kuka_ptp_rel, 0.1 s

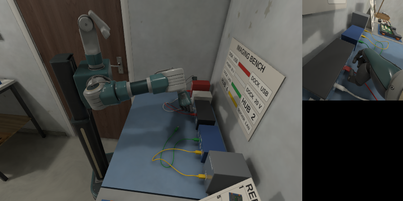R joints 102 9 -122 85 -99 101 5, 584 -74 889, 41 -14 -90, -24 -97 4, 11, tips 16 28 107, 18 65 108, 6 44 66, -10 42 57, -22 41 52. Torso joints 637. Base. Camera 198 -751 1509, 14 80 -59, 98 -19 -1

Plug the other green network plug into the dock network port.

PTP_REL {A1 0.73, A2 0.15, A3 0.48, A4 0.33, A5 0.48, A6 0.60, A7 -0.25}
GRIP(11.1)
SET_middle({middle_x 0.0, middle_y -0.3, middle_z 3.1})
SET_ring({ring_x 0.1, ring_y 1.0, ring_z -0.4})
SET_little({little_x -1.1, little_y 0.4, little_z -0.7})
